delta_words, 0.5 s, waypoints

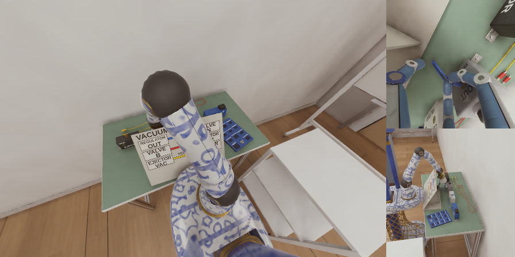R -190 675 429, -9 97 23, -35 -24 90, 39, tips 0 -63 147, 9 -1 137, -9 -2 136. Base. Head -22 54. Camera 718, 0 81 59, 100 0 0

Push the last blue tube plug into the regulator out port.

R left 1 down 1 away 2 tipnear 2 tipleft 5 close 15t500500499i491502496m509501496 B500500500
